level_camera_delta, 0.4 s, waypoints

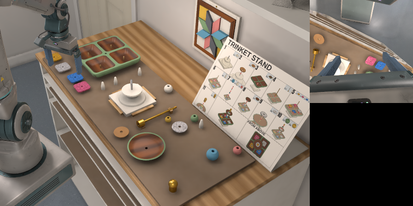R -317 768 1101, 0 100 0, -91 0 42, 110. Base. Camera 995, 0 65 76, 100 0 0

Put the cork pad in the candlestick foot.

R608581435500473499466 B500500500
